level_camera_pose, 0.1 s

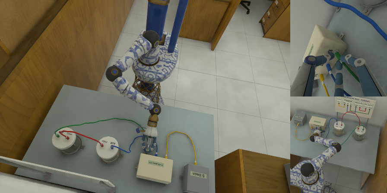R 85 1056 262, -16 53 -84, 8 85 52, 15, tips 0 -21 146, 7 8 146, -11 8 148. Base. Camera 1102, 6 85 52, 100 -7 0
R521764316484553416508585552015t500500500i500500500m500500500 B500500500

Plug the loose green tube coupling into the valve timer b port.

R521763313484549414507587548000i485494491m514493494
